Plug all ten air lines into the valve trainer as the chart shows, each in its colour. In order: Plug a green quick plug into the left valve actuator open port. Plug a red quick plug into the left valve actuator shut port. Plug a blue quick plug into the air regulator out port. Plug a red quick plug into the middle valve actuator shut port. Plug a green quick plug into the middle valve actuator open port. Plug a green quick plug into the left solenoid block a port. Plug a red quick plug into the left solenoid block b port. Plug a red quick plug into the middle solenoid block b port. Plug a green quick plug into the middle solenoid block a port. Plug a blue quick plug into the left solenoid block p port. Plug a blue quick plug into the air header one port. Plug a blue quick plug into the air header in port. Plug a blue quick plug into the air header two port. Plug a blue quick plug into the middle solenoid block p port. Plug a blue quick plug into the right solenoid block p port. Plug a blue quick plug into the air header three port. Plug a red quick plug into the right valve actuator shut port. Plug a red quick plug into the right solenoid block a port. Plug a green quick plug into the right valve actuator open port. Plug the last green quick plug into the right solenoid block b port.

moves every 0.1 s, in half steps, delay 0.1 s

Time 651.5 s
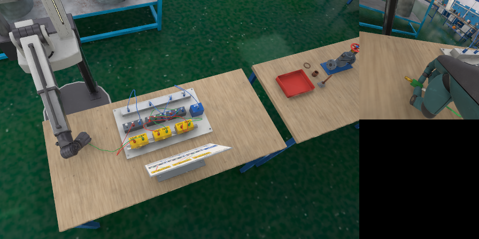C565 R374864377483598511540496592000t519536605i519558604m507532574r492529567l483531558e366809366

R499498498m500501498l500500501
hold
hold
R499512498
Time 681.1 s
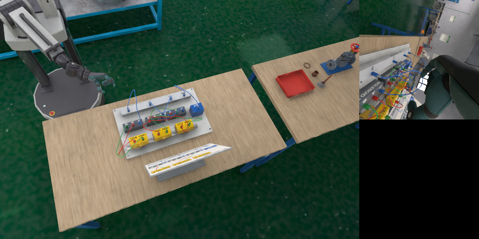C565 R416815442559542432576500565036t515510613i515585614m506536587r491531578l481532570e348786474

hold
hold
hold
hold
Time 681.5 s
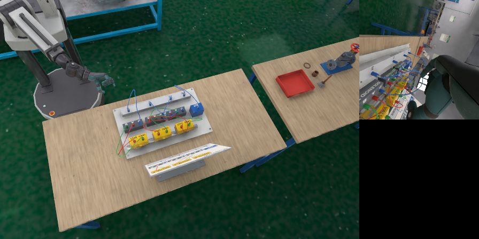C565 R416815442559542432576500565036t515510613i515585614m506536587r491531578l481532570e348786474

done
